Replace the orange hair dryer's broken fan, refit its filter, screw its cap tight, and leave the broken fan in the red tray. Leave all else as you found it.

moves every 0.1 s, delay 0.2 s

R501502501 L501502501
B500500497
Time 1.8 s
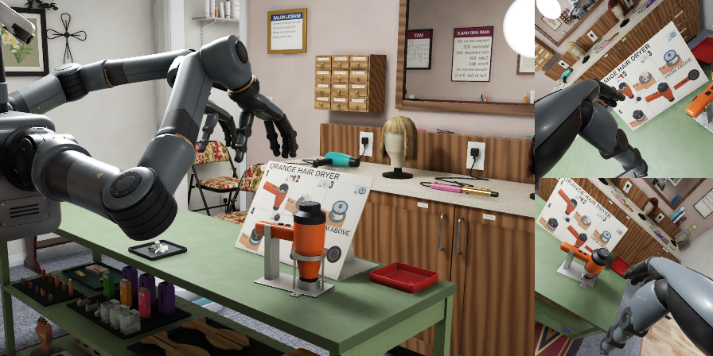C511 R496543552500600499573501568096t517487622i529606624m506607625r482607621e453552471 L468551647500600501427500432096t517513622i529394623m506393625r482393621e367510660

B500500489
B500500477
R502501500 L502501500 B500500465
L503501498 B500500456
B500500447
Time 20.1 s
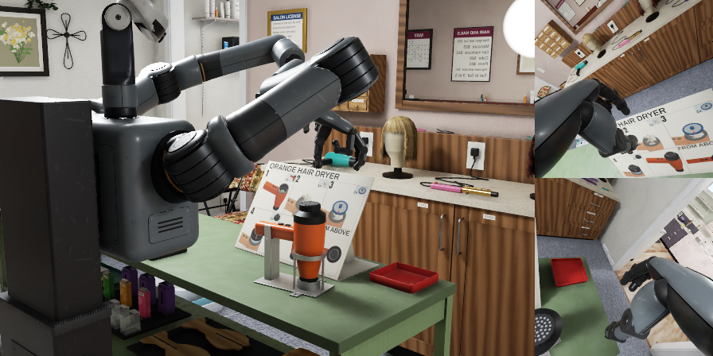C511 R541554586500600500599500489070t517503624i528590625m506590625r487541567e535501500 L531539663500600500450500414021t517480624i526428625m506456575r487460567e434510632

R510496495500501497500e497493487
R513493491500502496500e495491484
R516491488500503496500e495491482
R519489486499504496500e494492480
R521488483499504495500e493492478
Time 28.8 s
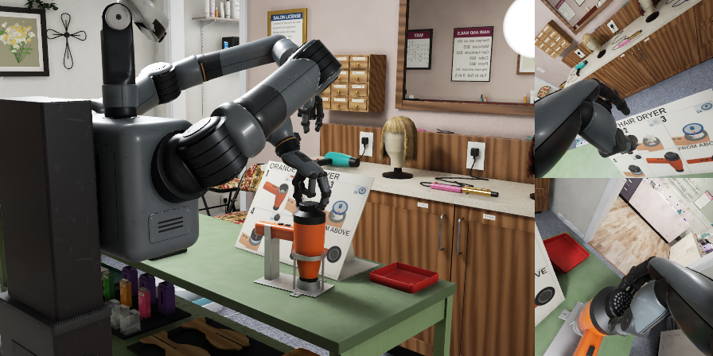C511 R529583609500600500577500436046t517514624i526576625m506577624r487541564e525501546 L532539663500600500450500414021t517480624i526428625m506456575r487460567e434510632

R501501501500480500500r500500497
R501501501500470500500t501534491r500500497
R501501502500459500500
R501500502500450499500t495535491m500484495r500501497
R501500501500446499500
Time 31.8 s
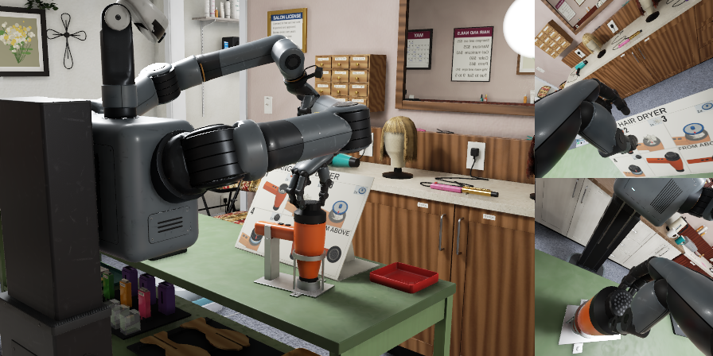C511 R528582608500600500412500453045t516514624i526575625m506577625r486542556e542530539 L532539663500600500450500414021t517480624i526428625m506456575r487460567e434510632

hold
R501501502t502520496i499490498m500490497
Rt500502500i500499500m500499500
Rt500499500i500501500m500501500
Rt500499500i500502500m500501500
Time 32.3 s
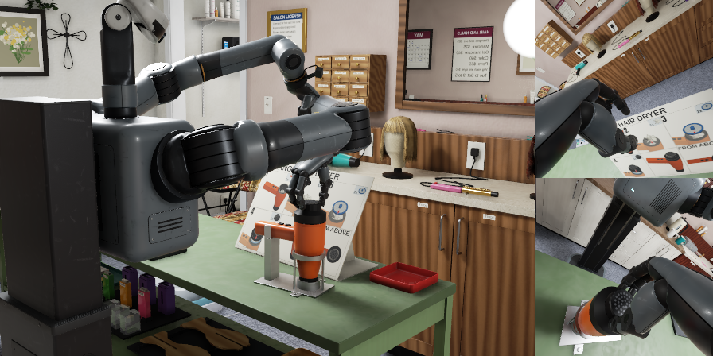C511 R528582608500600500412500453047t516513624i526576625m506577625r486542556e541530539 L532539663500600500450500414021t517480624i526428625m506456575r487460567e434510632

Rt500499500i500502500m500502500
Rt500498500i500502500m500502500
R502501502500507500500t500493500i501507500m500508500r500499503
R502500502500521500500i501509500m500510500r500499505
R501501502500536501500t501496500i501507500r500500506e516487464
R502501501500547501500m500502500r500499506
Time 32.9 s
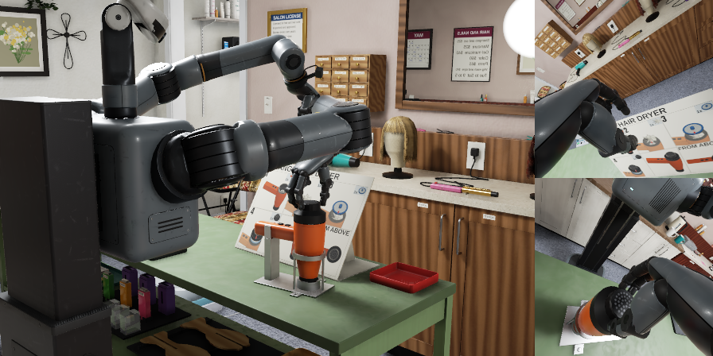C511 R528581608500600500406500467062t516507624i527584625m506586625r487541559e543529536 L531539663500600500450500414021t517480624i526428625m506456575r487460567e434510632

R502500501500553500500t500501500r500499505
R501500501501555500500r500499504e512478443
R500500502501553501500
R500501502501551501500
R501501502501547500500e495469462
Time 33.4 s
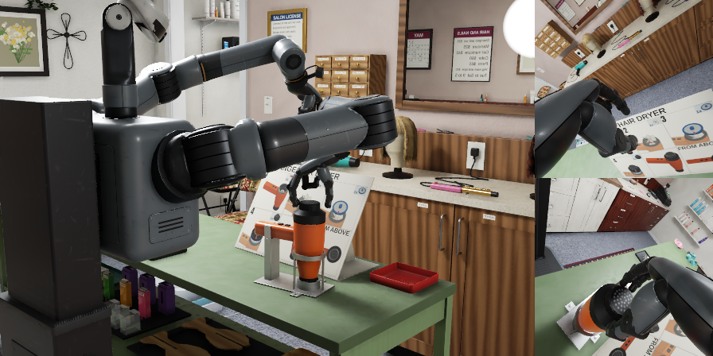C511 R529581608501600499413501550065t517506624i527587625m506588625r487540566e550521513 L532539663500600500450500414021t517480624i526428625m506456575r487460567e434510632

R500501502501540500500e489461474
R500501502501534501500e484457484
R500501502501532501500
R501501501501531500500
R500502501501531500500e491484493
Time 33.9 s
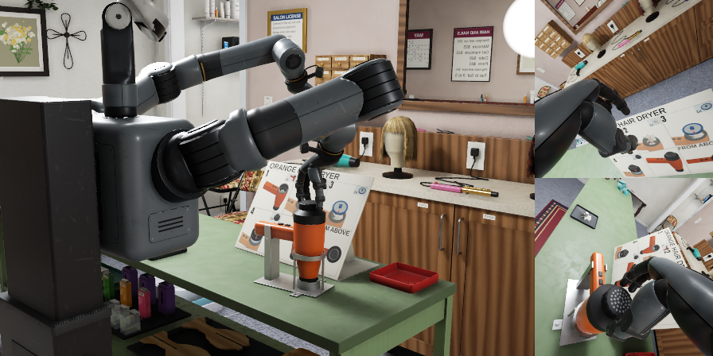C511 R528581609500600499480501598064t517506624i527587625m506588625r487540567e545505504 L531539663500600500450500414021t517480624i526428625m506456575r487460567e434510632

R501502501500532500500
R501501502500535500500
R500501502501544500500
R499502503501552500500e492490523
R500502503500554501500
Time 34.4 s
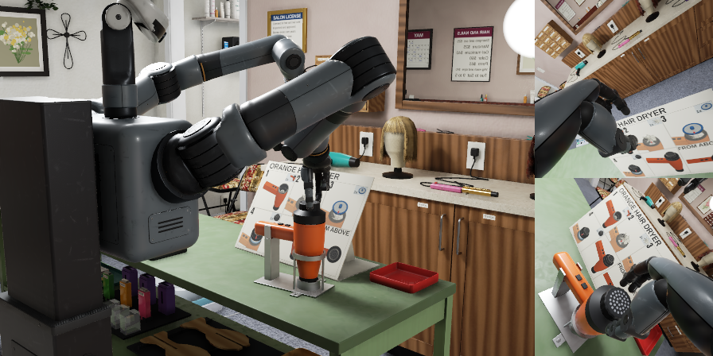C511 R528581608500600499546501589064t517506624i527587625m506588625r487541567e543501507 L532539663500600500450500414021t517480624i526428625m506456575r487460567e434510632

R500501503500555500500e481485540
R500502502500555500500
R499502501499555500500e476491542
R500503501499555501500
R499502501499553501500
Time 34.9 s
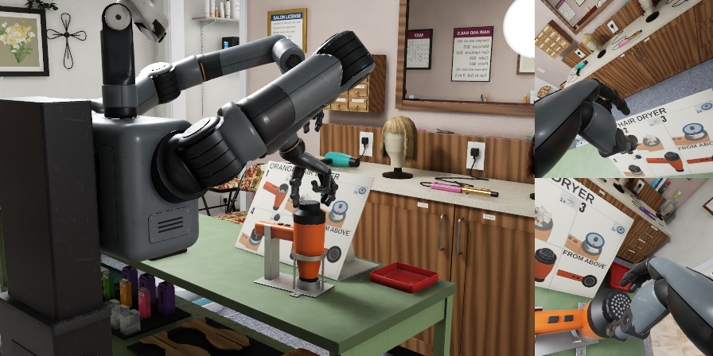C511 R529581609500600501600500506064t517506624i527587625m506588625r487541567e534498530 L531539663500600500450500413021t517480624i526428625m506456575r487460567e434510632

R499503501498548501500e481503528
R499503501498539501500
R499502501499521501500
hold
hold
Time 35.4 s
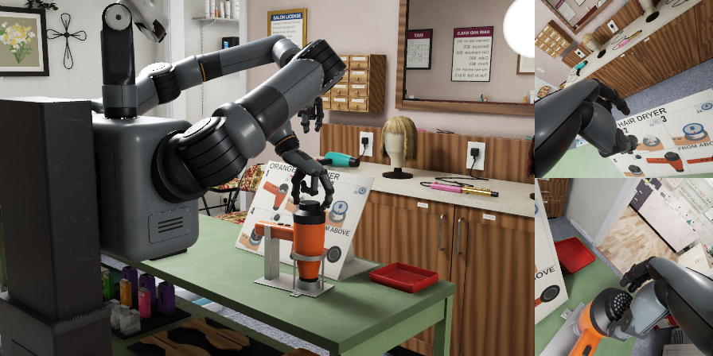C511 R529581609500600500578500437064t517506624i527587625m506588625r487541567e526502545 L532539663500600500450500413021t517480624i526428625m506456575r487460567e434510632

hold
R500503501t500503500i500497500m500496500
Rt500504500i500496500m500495500
R500503501i500496500m500495500
R500502501500501500500t500504500i500496500m500494500
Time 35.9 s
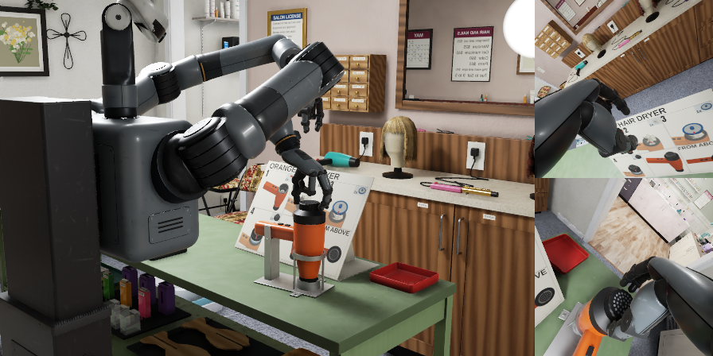C511 R528582609500600500577500436062t517508624i527586625m506586625r487541567e526502545 L532539663500600500450500414021t517480624i526428625m506456575r487460567e434510632

Rt500504500i500495500m500494500
Rm500494500
Rt500504500i500495500m500494500
Rt500499500i500495500m500499499
Ri500498500
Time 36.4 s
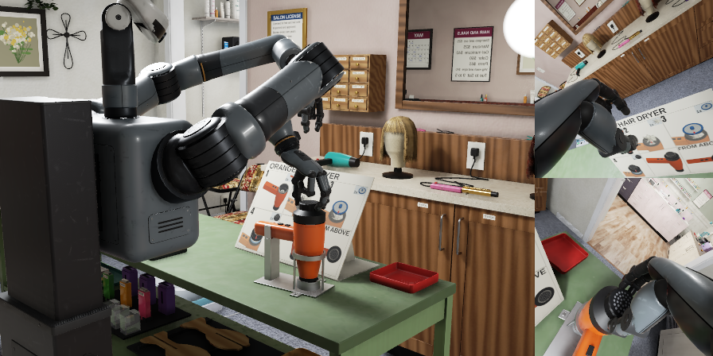C511 R528582608500600500576500435049t517513624i526578625m506578626r487541567e526502545 L532539663500600500450500414021t517480624i526428625m506456575r487460567e434510632

R501502501500497500500t501512499i500495499m500492498r500500499
R501501502500486500500t502526495i499489498m500486496r500500497
R501501502500473500500t503535491i499483496m500482494
R501501501500460500500m500483495r500500497e511483471
R501500501500450499500t502534491i499482496m500481494r500500497
R501500501500446499500r500500497
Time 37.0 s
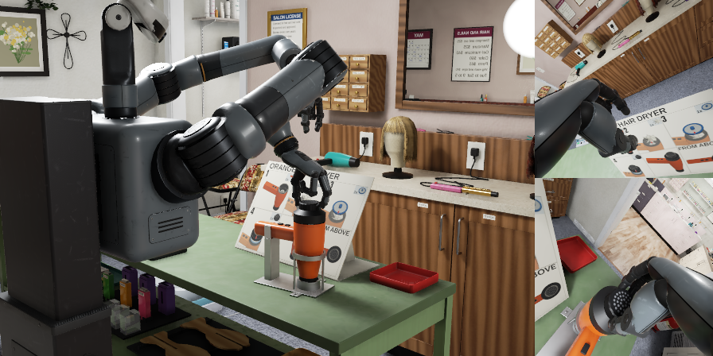C511 R528582609500600500592500460046t517515623i526577624m506577624r487541564e529499539 L532539663500600500450500414021t517480624i526428625m506456575r487460567e434510632

R501500500500445500500t502534491r500500497e521493448
R502500500500445500500
R502499500501445500500r500501497e518504445
R502500500501445500500
R502500500501447500500
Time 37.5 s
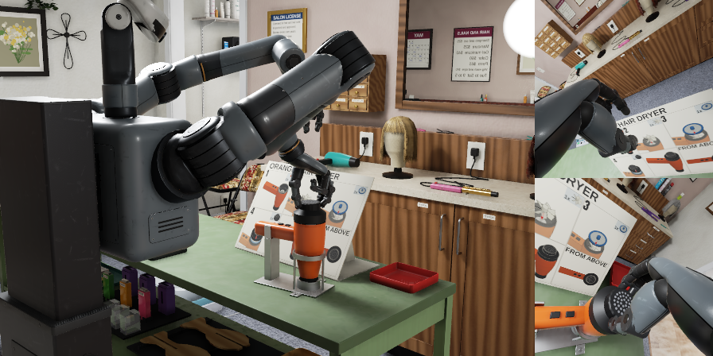C511 R528582609499600499576501565045t517515624i526576624m506577624r487541559e540499516 L532539663500600500450500414021t517480624i526428625m506456575r487460567e434510632

R502500501501454500500r500501498e503500468
R502500501500462500500e495490481
R502500502500466500500
R503500502500468500500
R503500502500470500500e506510492
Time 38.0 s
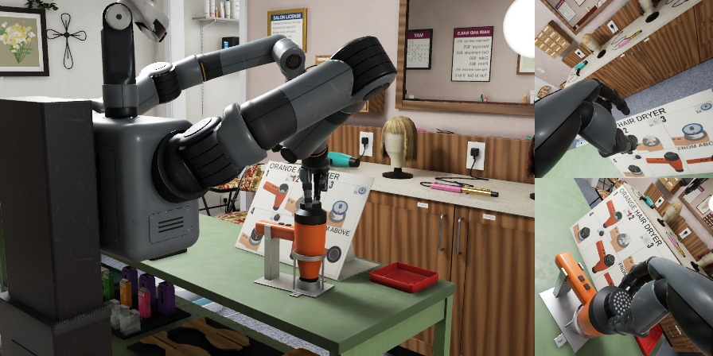C511 R528582608500600499509501600045t517515624i526576624m506577624r486542557e542500504 L532539663500600500450500414021t517480624i526428625m506456575r487460567e434510632

R502500502500470500500e513524492
R502500501500468500500e516534494
R502500501500462500500e516541501
R502500501500455501500
R502500501500450501500
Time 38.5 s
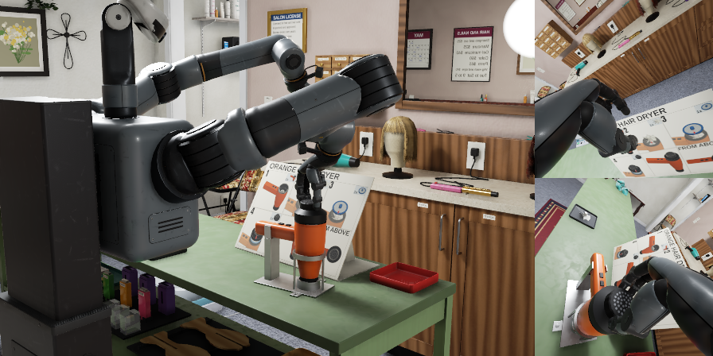C511 R528582608501600499451501587045t517515624i526577624m506577624r486542556e549516506 L532539663500600500450500414021t517480624i526428625m506456575r487460567e434510632

R502500501500447500500
R501500502499445500500
R501501502499445500500e488510545
R500501501499447500500
R500501501499452499500e483496535
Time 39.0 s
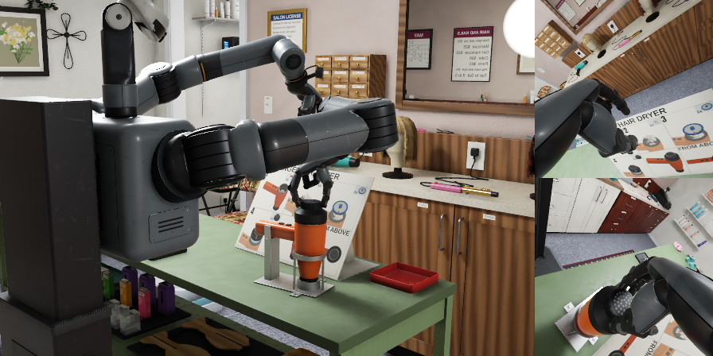C511 R528581608500600501400500509045t517515624i526576624m506577624r486542556e547529527 L532539663500600500450500414021t517480624i526428625m506456575r487460567e434510632

R501501502499469499500
R501501501499488500500
hold
hold
hold
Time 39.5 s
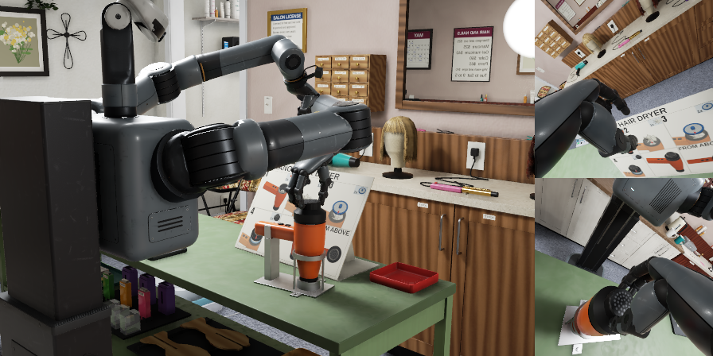C511 R528581608500600500411500454045t516515624i526576624m506577624r486542556e542529539 L531539663500600500450500414021t517480624i526428625m506456575r487460567e434510632

hold
Rt502525495i499488498m500486497
R501500502t500507499i500496499m500496499
Rt500499500i500501500m500501500
Rt500499500i500501500m500501500
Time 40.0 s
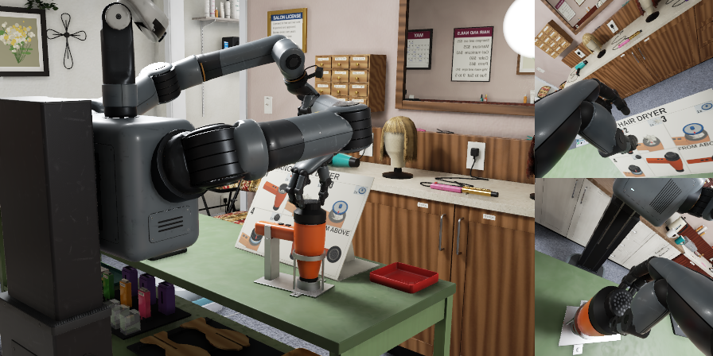C511 R528581608500600500411500454046t516514623i526577624m506577625r486542556e542529539 L532539663500600500450500414021t517480624i526428625m506456575r487460567e434510632

Rt500499500i500502500m500502500
R501501501500502500500t500499500i500502500m500502500
R502501501500515500500t500494500i501506500m500506500r500499502
R502501502500530500500t501492500i501508500m500508500r500499505e514489470
R502500502500543500500t501495500m500506500r500498506
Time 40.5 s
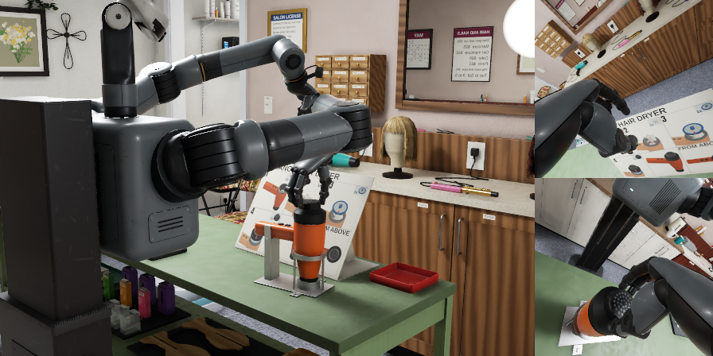C511 R528581608500600500410500457052t516511624i527579624m506580625r486542556e543529537 L531539663500600500450500414021t517480624i526428625m506456575r487460567e434510632

R502500501500551501500t501499500r500498506e517482447
R502501500500555501500r500499505
R501500501500555501500r500500504
R501501502501552501500e502474450
R501501502501549500500
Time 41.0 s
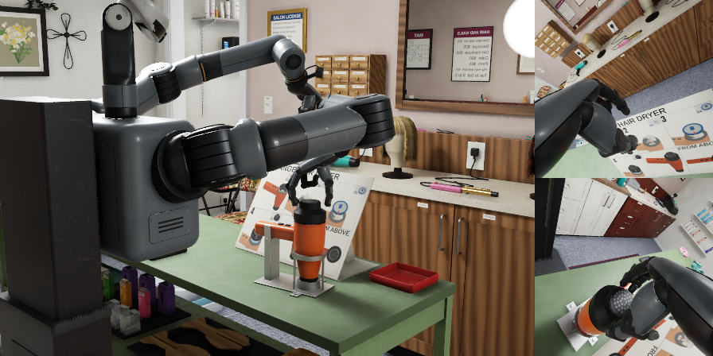C511 R528581608501600499410501543064t517506624i527587624m506587625r487540565e550522514 L532539663500600500450500414021t517480624i526428625m506456575r487460567e434510632

R500501502501544500500e491465468
R499501502501537500500e485459480
R500501502501533500500e483460487
R501501501501532500500
R501501501501532500500
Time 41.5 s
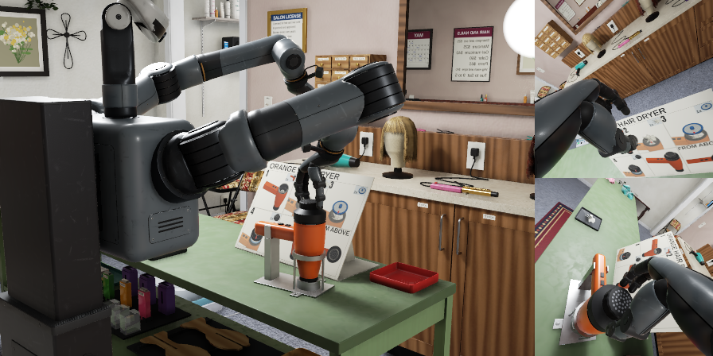C511 R528581608500600499476501597064t517506624i527587624m506587625r487540566e545505504 L532539663500600500450500414021t517480624i526428625m506456575r487460567e434510632

R501502501501532500500
R501502502501533501500e497494498
R501502502500541501500
R500501503500549500500
R499501503501554500500e487487531
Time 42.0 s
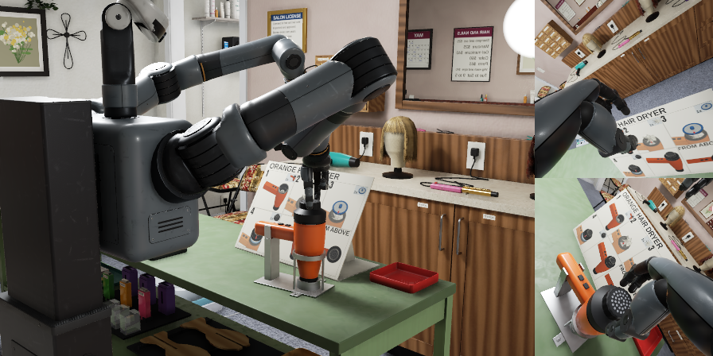C511 R528581608499600499532501595064t517506624i527587624m506587625r487540566e543501506 L532539663500600500450500414021t517480624i526428625m506456575r487460567e434510632

R499502502500555500500
R499501502500555500500e478486542
R500502502499555500500
R500502501499555501500e476495541
R499503501499555501500
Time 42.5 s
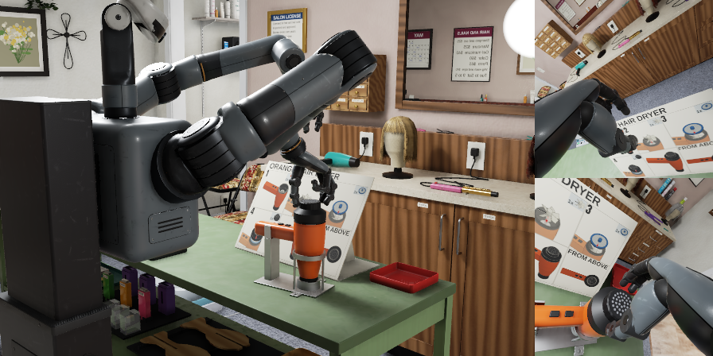C511 R528580609500600501597500523064t517506624i527587624m506587625r487540566e534497529 L532539663500600500450500413021t517480624i526428625m506456575r487460567e434510632

R499502501499550501500
R499503501498543501500e485504522
R499502501499526501500
R500502501499509500500
hold
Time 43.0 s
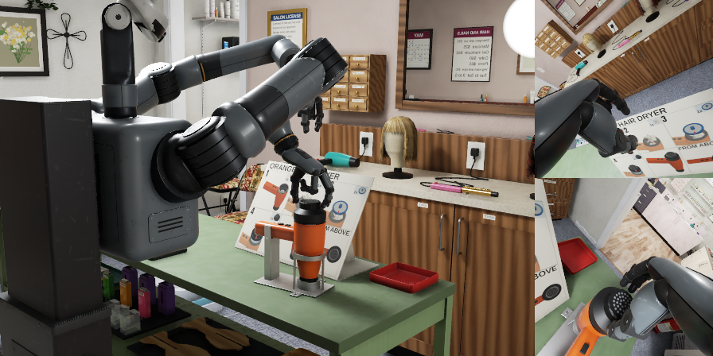C511 R528581609500600500579500438064t517506624i527587624m506587625r487540566e526501545 L532539663500600500450500413021t517480624i526428625m506456575r487460567e434510632

hold
R501503501500500501500t500502500i500497500m500498500
Rt500505500i499494500m500495500
R502503501t500505500
Rt500505500i499494500m500495500
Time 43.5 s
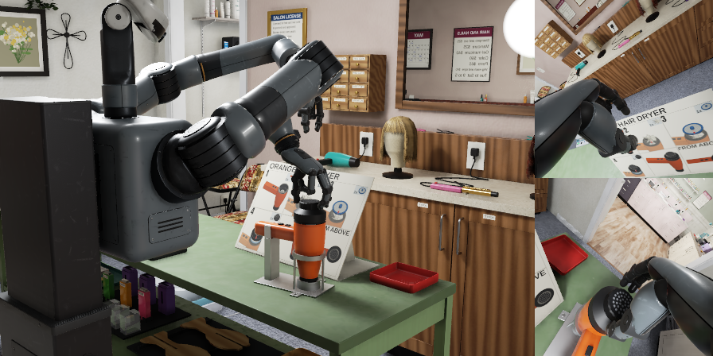C511 R528581608500600500576500435060t517508624i527584624m506585625r487540566e526501545 L532539663500600500450500414021t517480624i526428625m506456575r487460567e434510632

Rt500504500i500495500m500495500
Rt500504500i500495500m500495500
Rt500499500i500495500m500494500
Ri500501500m500494500
Rt500512499i500495500m500495499r500500499
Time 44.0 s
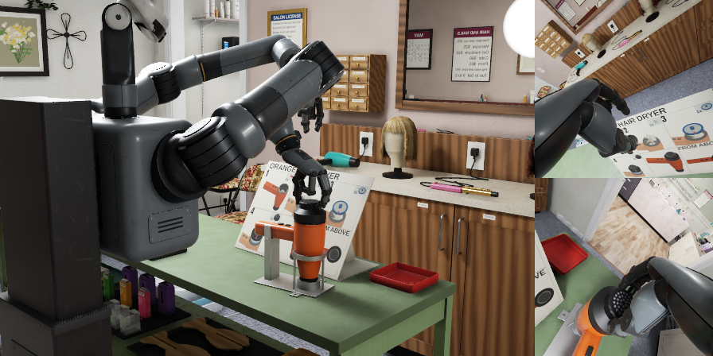C511 R529581608500600500576500435050t517512624i526578624m506578625r487540566e526501545 L532539663500600500450500414021t517480624i526428625m506456575r487460567e434510632

R500502502500498500500t502527496i499490499m500490497r500500497
R500501502500486500500t503537491i499484497m500486495
R501501502500473500500t502534492m500484495r500500497
R501501501500460500500t502535491i498481496m500481494r500500497e511484470
R501501501500451500500
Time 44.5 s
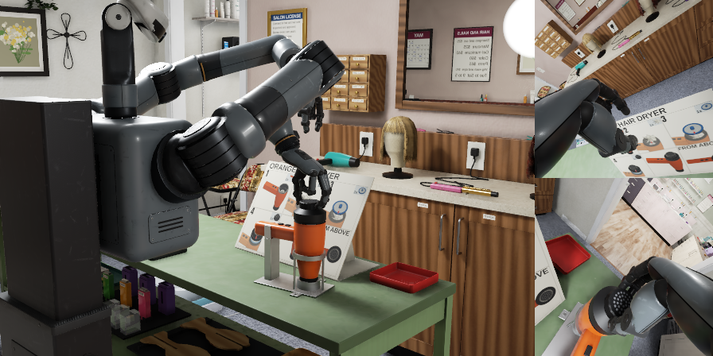C511 R529581609500600500588500453046t517515624i526577625m506577625r487540563e528500542 L531539663500600500450500414021t517480624i526428625m506456575r487460567e434510632

R501500500500447500500r500500497e519488454
R502500500501446500500
R502500501501446500500r500501497e521499446
R502500501500446500500
R502500500500446500500e515506449
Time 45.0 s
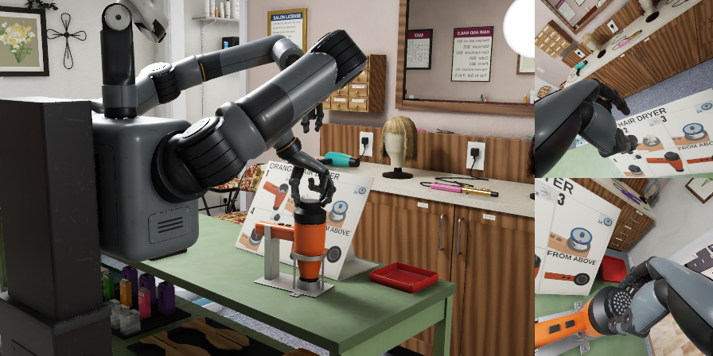C511 R528581609499600500593501537045t517514624i526576625m506577625r487540560e538498521 L532539663500600500450500414021t517480624i526428625m506456575r487460567e434510632

R502500500501447500500r500501498
R503500500501454500500e504502465
R503500501501461500500e497493478
R503501501500465500500
R503500502500467500500
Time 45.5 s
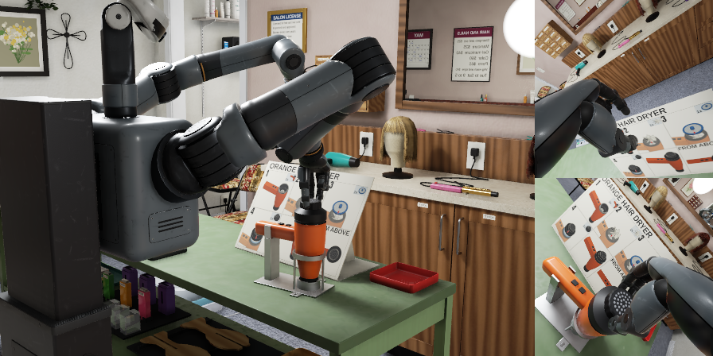C511 R528581608500600499518501598045t517514624i526576625m506577625r487542556e542501504 L532539663500600500450500413021t517480624i526428625m506456575r487460567e434510632

R503500502500469500500e507512491
R503501502500470500500e514527491
R504501501500467500500e516535495
R503501501500461501500e515540502
R503501501499456501500
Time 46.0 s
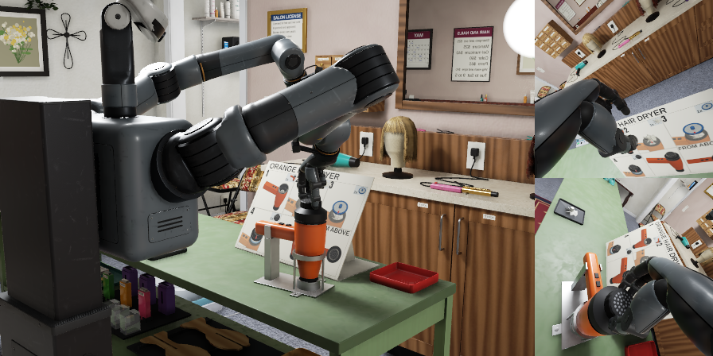C511 R528581608501600500464500593045t517514624i526576625m506577625r487542556e547511504 L531539663500600500450500414021t517480624i526428625m506456575r487460567e434510632

R503501501499451501500
R502501501500448501500
R502501501500446500500
R501501501499446500500e488507543
R501502502499449500500
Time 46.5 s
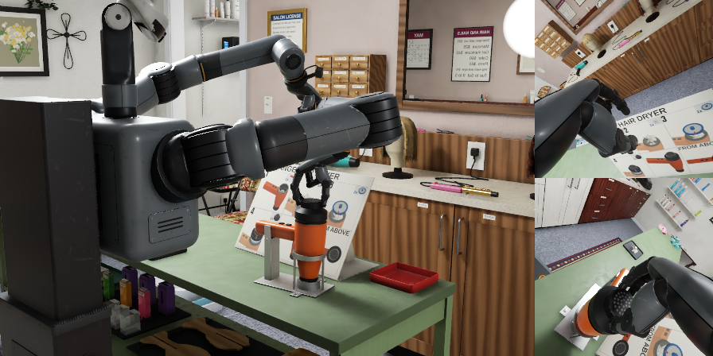C511 R528581608500600501405500531045t517515624i526576625m506577625r487542556e549527521 L532539663500600500450500413021t517480624i526428625m506456575r487460567e434510632

R501501502499455500500e484497534
R501499502499473500500t504535490r500501500
R501496502499490500500
R501494501
R502493501
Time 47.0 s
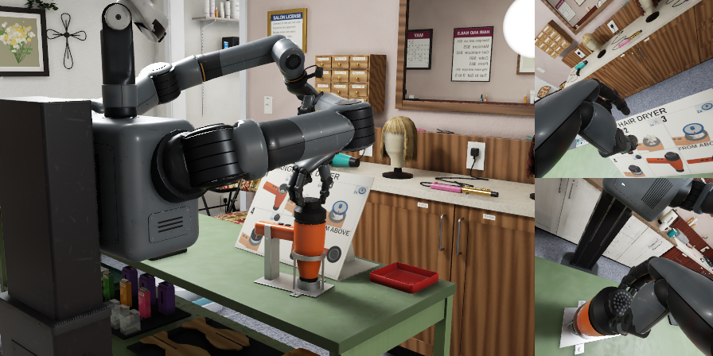C511 R528580608499600500409499460045t516515624i526576625m506577625r486542556e542528538 L531539663500600500450500414021t517480624i526428625m506456575r487460567e434510632

R502496501
R501499502
hold
hold
R501495502
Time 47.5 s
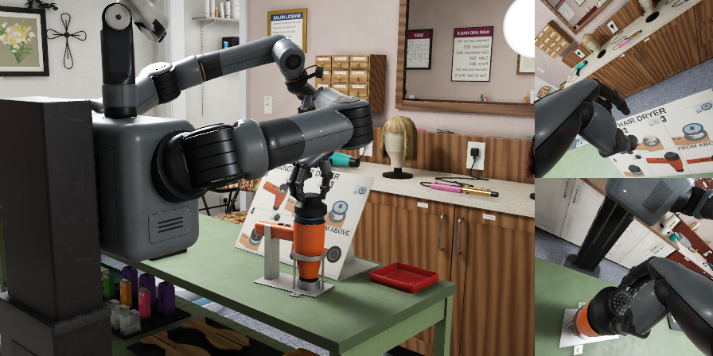C511 R528577608499600500409499459045t516515623i526576625m506577625r486543556e542528538 L532539663500600500450500414021t517480624i526428625m506456575r487460567e434510632

R501489502500502500500
R501490502500510500500
R503495502500520500500e509486478 L501501500
R508495505500529500500 L502503495500501500500
R513493509500535500500t505535491 L502505489500503500500
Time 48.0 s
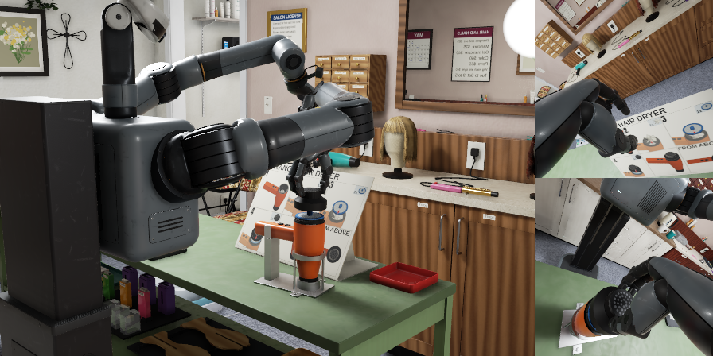C511 R528573608500600500405500469045t516515623i526576625m506577625r486543556e543525535 L531539663500600500450500414021t517480624i526428625m506456575r487460567e434510632

R522494514500537500500 L501508479500505500500
R530498519500538501500e506490479 L499510470500507499500
R539507520500538501500e505492482 L499514462501508499500
R544516517500537500500e506497481 L499518456501510500500
R541529505500534500500e509501473 L499522454500511500500
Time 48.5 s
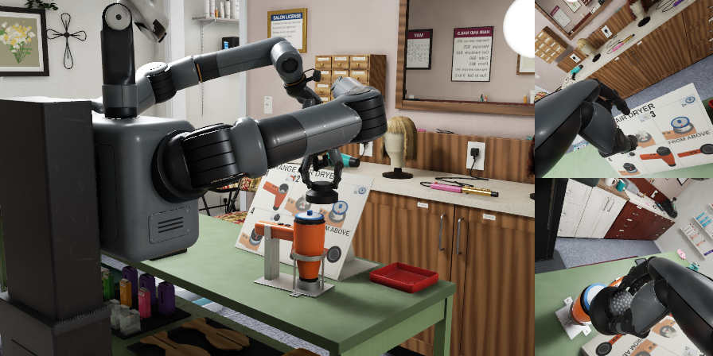C511 R539570614499600499406500535045t517514624i526576625m506576625r486543556e546522526 L531542651501600501442501418021t517480624i526428625m506456575r487460567e429510635

R534538492500531500500e510499461 L499523454500511500500
R520543480500528499500 L499526455500510500500
R508543473500526499500 L498529457500510499500
R498544469501524499500 L498533461500511499500
R493544469501522500500e499488454 L499535466500510500500
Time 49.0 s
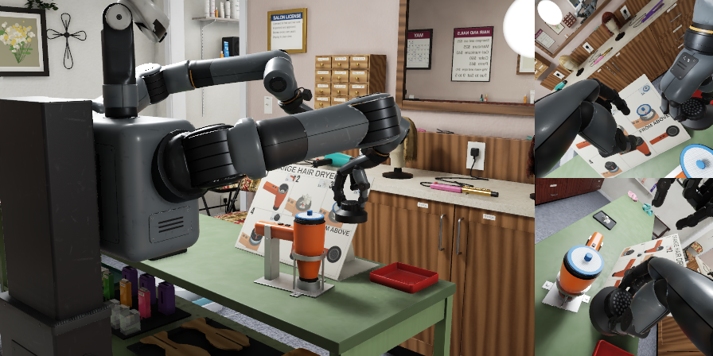C511 R555590609499600498446501584045t517514624i526576625m506576625r486543556e551524510 L529556624503600503426504433021t517480624i526428625m506456575r487460567e426512637

R491544471500521500500 L500536473500509500500
R492543474500520500500 L500535481500508499500
R492540481500516500500 L500531489500507499500
R493537487500513500500 L500526495500505500500
R496532492500511500500 L501519499500503500500
